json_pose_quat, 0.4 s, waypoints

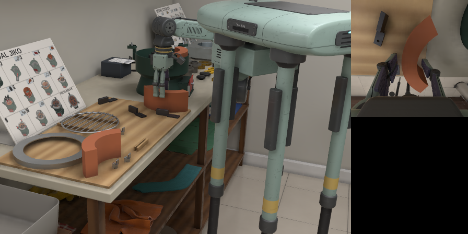R 486 122 91, 0 0 -100, 59 -81 0, 60. Base. Camera -934 1023 606, 78 -53 -35, -55 -83 3
{"arm": {"position": [0.486, 0.122, 0.091], "rotation": [0.000, -0.951, -0.311, 0.001], "gripper": 0.060}, "base": [0.000, 0.000, 0.000]}

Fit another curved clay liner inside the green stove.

{"arm": {"rotation": [0.000, -0.950, -0.312, 0.001], "gripper": 0.024}}
